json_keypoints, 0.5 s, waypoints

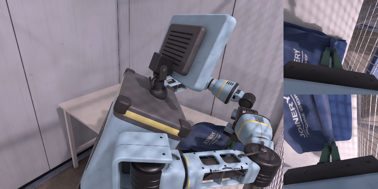R 493 104 960, -8 15 -99, 76 -64 -15, 7. L 629 265 958, 13 14 -98, 75 -66 0, 8. Base. Camera 26 -603 1560, 1 91 -41, 100 0 2
{"right": {"points": [502.2, 86.2, 1077.9, 482.6, 112.2, 961.6, 502.9, 95.2, 957.5]}, "left": {"points": [613.7, 248.0, 1075.5, 639.2, 256.2, 957.7, 618.4, 274.4, 957.7]}, "base": [0.0, 0.0, 0.000]}

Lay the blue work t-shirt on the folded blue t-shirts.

{"right": {"points": [523.6, 67.2, 1042.1, 507.5, 90.2, 924.7, 527.8, 72.9, 921.6]}, "left": {"points": [638.1, 225.4, 1039.1, 663.9, 234.8, 921.5, 644.3, 252.2, 921.5]}, "base": [-0.2, -0.1, 0.000]}
